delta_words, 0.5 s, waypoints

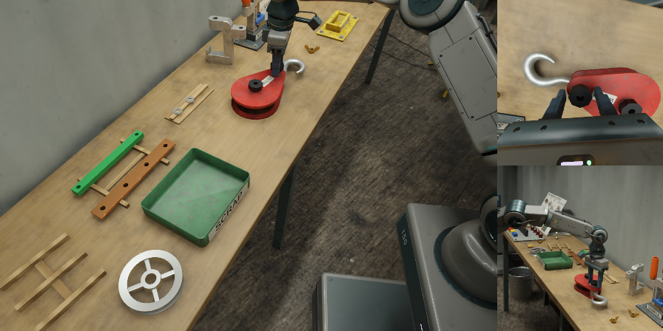R 87 567 835, 0 100 1, -23 1 -97, 50. Camera 639, 1 77 64, 100 -1 0

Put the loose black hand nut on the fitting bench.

R left 1 up 1 tipaway 1 cw 62 tipleft 1
